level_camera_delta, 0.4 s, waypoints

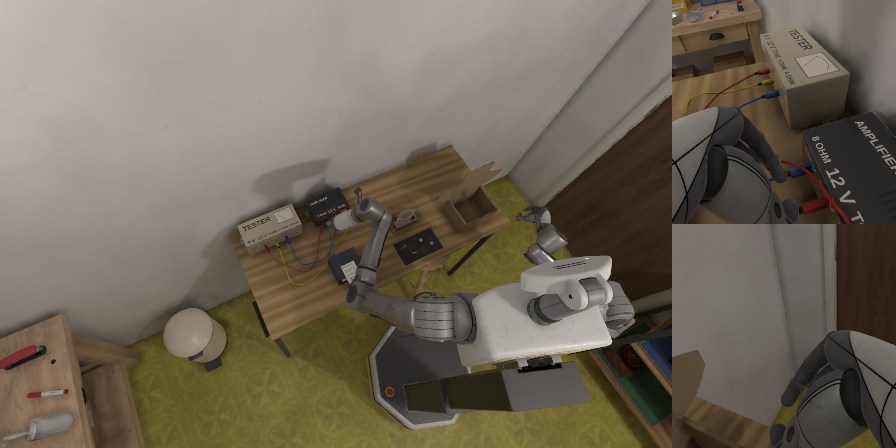R 812 1319 700, -40 73 55, 80 0 59, 9, tips 17 33 123, 18 69 124, 7 47 80, -11 43 71. L 57 1428 709, -10 90 43, 87 -13 48, 9, tips 17 -33 122, 18 -69 124, 7 -47 80, -11 -43 71. Base. Camera 1521, 3 90 43, 100 -4 0

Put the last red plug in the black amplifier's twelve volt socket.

R500500500500500500506t499495500i499505500m500500499r500501500 L503495496501502501507t499506500i499494500m500500499r500500500 B500500500
